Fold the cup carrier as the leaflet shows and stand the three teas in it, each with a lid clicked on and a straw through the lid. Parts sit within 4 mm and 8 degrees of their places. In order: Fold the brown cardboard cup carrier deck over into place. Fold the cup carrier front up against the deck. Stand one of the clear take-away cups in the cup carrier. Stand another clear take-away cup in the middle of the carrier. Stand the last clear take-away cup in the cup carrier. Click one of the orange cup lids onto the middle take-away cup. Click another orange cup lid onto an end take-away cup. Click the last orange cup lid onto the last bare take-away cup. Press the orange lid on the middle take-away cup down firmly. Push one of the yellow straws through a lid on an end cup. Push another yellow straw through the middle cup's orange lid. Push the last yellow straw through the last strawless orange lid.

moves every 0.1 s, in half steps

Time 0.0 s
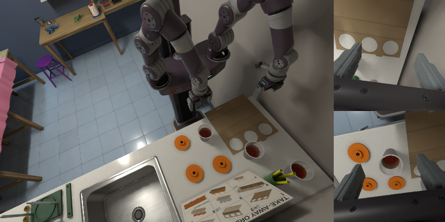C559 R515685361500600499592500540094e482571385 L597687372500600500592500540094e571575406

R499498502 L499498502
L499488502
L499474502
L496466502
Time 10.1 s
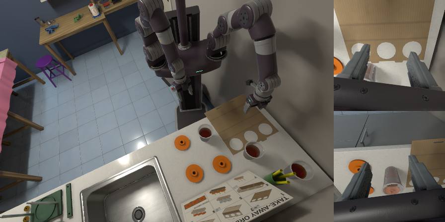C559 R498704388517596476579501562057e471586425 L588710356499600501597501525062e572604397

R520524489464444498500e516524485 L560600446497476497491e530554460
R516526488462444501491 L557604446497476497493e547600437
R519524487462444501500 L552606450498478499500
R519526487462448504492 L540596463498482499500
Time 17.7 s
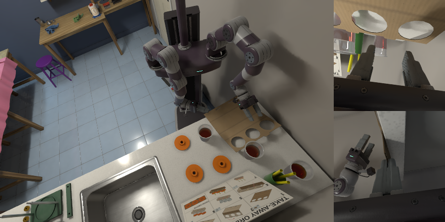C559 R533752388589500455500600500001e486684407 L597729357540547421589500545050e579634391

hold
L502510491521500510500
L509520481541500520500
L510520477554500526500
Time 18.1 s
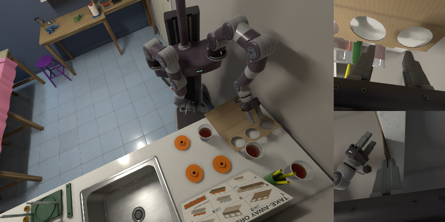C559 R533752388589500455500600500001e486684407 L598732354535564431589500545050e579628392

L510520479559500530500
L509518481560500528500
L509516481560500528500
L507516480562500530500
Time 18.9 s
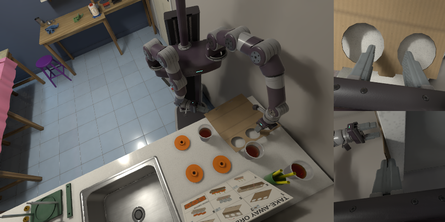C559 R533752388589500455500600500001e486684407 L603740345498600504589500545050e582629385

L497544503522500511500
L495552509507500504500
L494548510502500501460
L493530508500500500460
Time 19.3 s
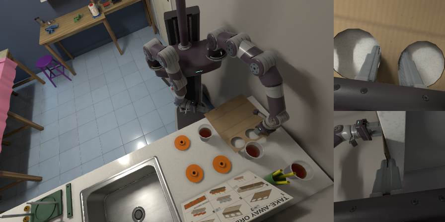C559 R533752388589500455500600500001e486684407 L602750346494599511589500545032e584642382

L496510505498500499464
L497502503
hold
hold
L497500503500500500500
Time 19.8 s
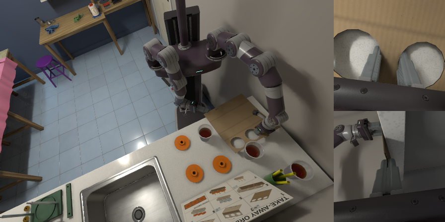C559 R533752388589500455500600500001e486685407 L602751346494599511589500546031e584643382

hold
hold
L496486505485500493500
L496472507471500485500
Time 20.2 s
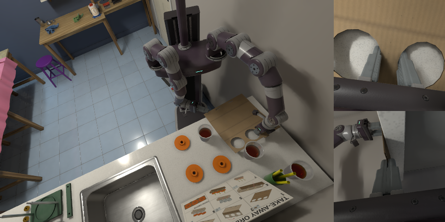C559 R533752388589500455500600500001e486685407 L602750346496600507589500546031e583641383

L495462512463500481500
L493460515463500481500
L491460516462500480500
L489460519460500482500
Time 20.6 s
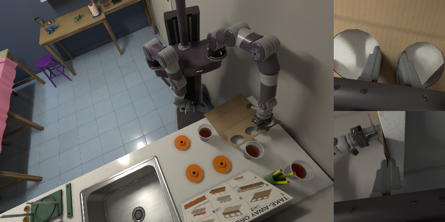C559 R533752388590500455500600500001e486685407 L602743347511597479589500546031e581625388

L489462522460502482500
L485466524462502480500
L483468525460502479500
L484470528462502480500
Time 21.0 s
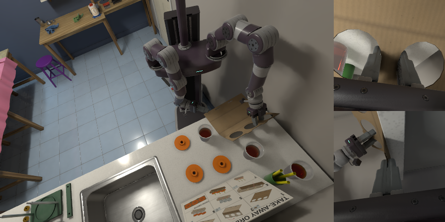C559 R533752388589500455500600500001e486684407 L600736352525584452588500547031e578619393

L484474531462502480500
L482476532462504480500
Re504500498 L483478535459504480500e513554485
L481482537459504480500
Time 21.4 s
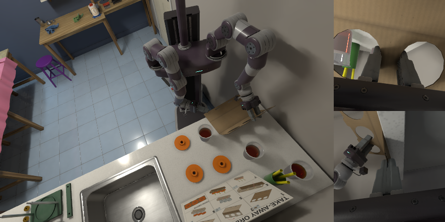C559 R533752388590500455500600500001e486684407 L597730358537562431588500547031e578626392

L481486534463504481500
L482492530469504484500
L492500506478504489500
L504508483487504494500
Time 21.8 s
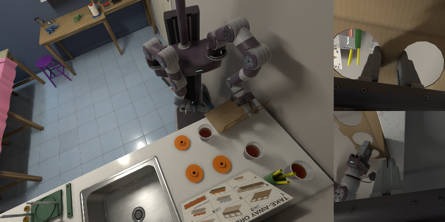C559 R533752388589500455500600500001e486684407 L595728362544539419588500547031e579640390

L510516467493504496500
L512522465491504495500
L510526467491504495500
L509530474490502496500
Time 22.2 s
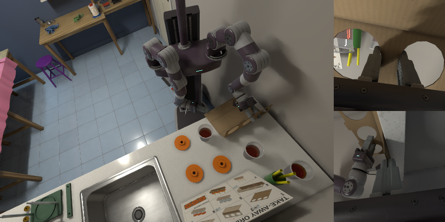C559 R533752388589500455500600500001e486684407 L598732355543534416589500546031e580647389

L507530482490502496500
L505528488491500495500
L502504494500500500500
L499478502509500505500
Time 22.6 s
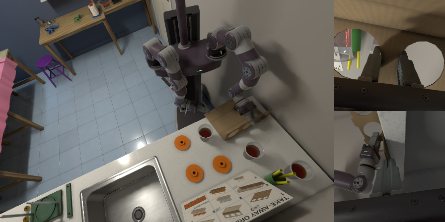C559 R533752388589500455500600500001e487684407 L599738353543531415589500546031e581653389

L495466509513500506500
L493468515513500506540
L495480512
L498490506503500500500
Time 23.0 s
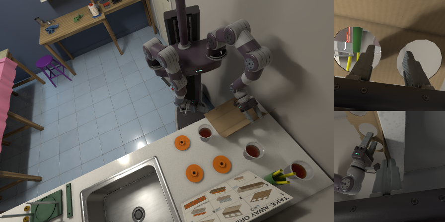C559 R533752388589500455500600500001e486685407 L598732355542540419589500546067e580642390

hold
hold
hold
hold
R497498503500500500512
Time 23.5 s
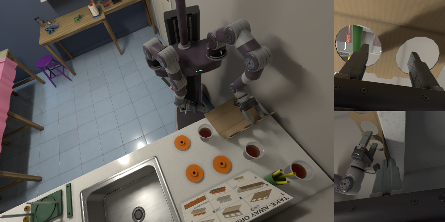C559 R533752388589500455500600500001e486684407 L598732355542541419589500546071e580641390

hold
R499498502
hold
hold
Re505502488
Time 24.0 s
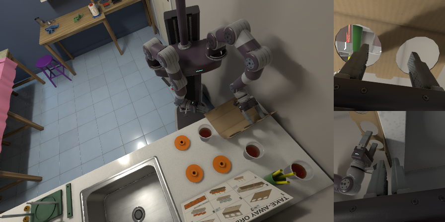C559 R533752388589500455500600500013e486684407 L598732355542541419589500546071e580641390

Re509502484
R498498499500502500500
R501498496498508499500
R500498494498512499500
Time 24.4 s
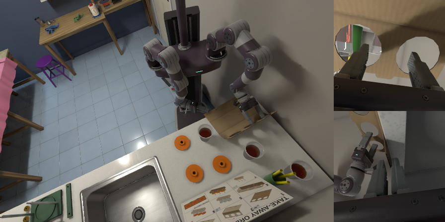C559 R533752387588500453500600500013e489685406 L598732355542541419589500546071e580641390

R500498494500512500500
R500498497500510500500
hold
hold
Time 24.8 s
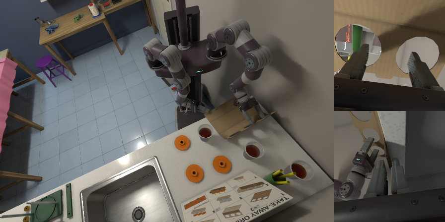C559 R534752386585500447500600500013e492685409 L598732355542541419589500546071e580641390

hold
R497498500500500500487
hold
hold
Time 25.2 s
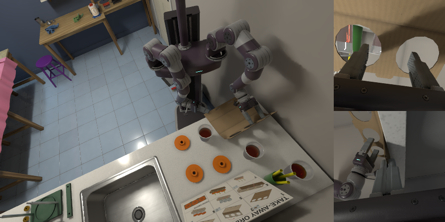C559 R533752386585500447500600500001e492685408 L598732355542541419589500546071e580641390

hold
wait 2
L487486524
L479474543502500501460
L481464537507500504460
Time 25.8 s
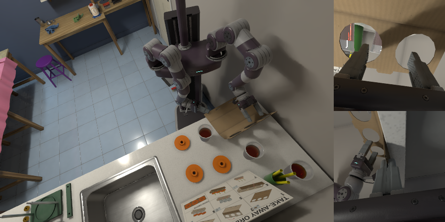C559 R533752386585500447500600500001e492685408 L596730359542541419589500546071e580639391

L493460515515500507460
L506458487521500510500
L516458466528500514500
L518458458531500516500
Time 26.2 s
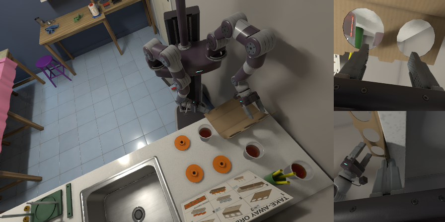C559 R533752386585500447500600500001e492685408 L597722357538555426589500546069e578622395

L518456458531500516460
L518458458531500513462
L520464456529500512500
L516494461521500510500
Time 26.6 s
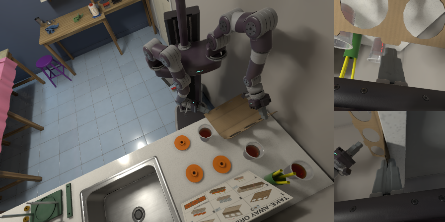C559 R533752386585500447500600500001e492685408 L602714348532573439589500546000e575605401

L515524468510500506500
L509542484
L500540500
L486518525
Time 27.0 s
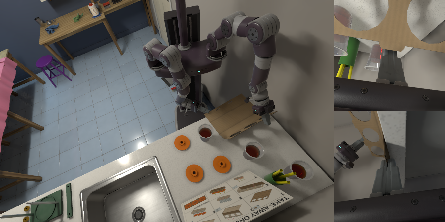C559 R534752386585500447500600500001e492685408 L604721344529577443589500546000e577611397

L475492544
L471482555
L471484555
L471490555
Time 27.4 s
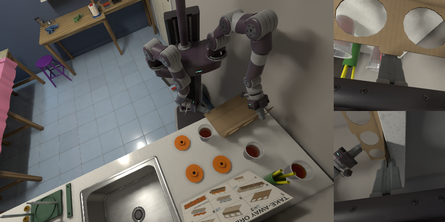C559 R533752386585500447500600500001e492685408 L599719353529576442589500546000e575607400

L473494553e496486510
L471498555e499492507
L473502556e499498504
L471508555e500506503
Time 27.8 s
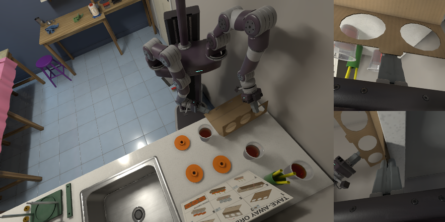C559 R533752386585500447500600500001e491685408 L594718363529576442589500546000e574605402

L471512555503500500500e501510498
L473522553512502505500e503508497
L474532549522500511500e504504498
L479540540534500516500
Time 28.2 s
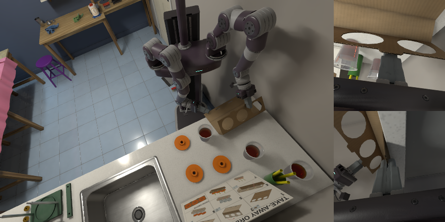C559 R533752386585500447500600500001e491685408 L588723373526582448589500545000e574607401

R499496502502500501500 L484544531541500520500
R500490500513500506500 L487546524545500521500
R501484498526502512500 L491544519545500521500
R501478498535502517500 L494540513543500521500
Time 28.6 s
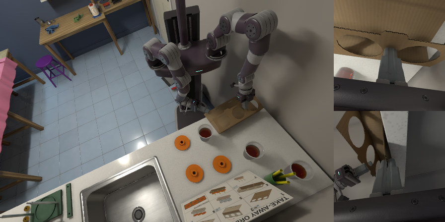C559 R534750386585509448495599510001e493678407 L586733378513596476589500545000e575608398

R501474496541500520500 L496532510535500517500
R501474496543500521500 L498518506521500510500
R502476494543502521500 L497506503507500504500
R502476494543502521500
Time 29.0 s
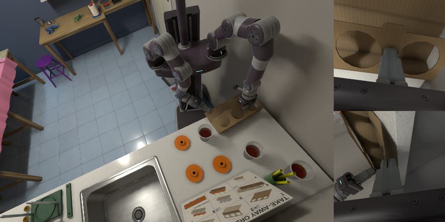C559 R534745385581536455480591537001e495657402 L586737379504600492589500545000e577611395

R504476493544500522500
R504478490545500521500
R505480488545502521500
R508480488545502521500
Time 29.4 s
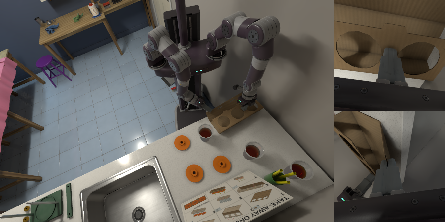C559 R536741382574560469467572562001e493637399 L586737379504600492589500545000e577612395

R509480487545500521500
R510482485545500521500
R509484484544500522500
R507488482541500520500
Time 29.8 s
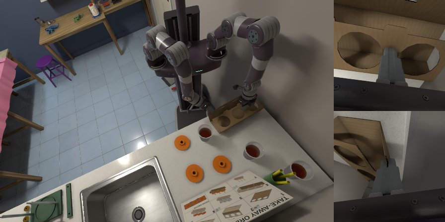C559 R538737379562578491458543580001e492625396 L586737379504600492589500545000e577612395

R506490484535500517500
R502494491522500511500
hold
hold
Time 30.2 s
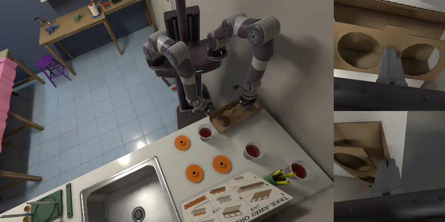C559 R539736376555583504455526585001e493622392 L586737379504600492589500545000e577611395

hold
L495498509
L491500513
L490500518
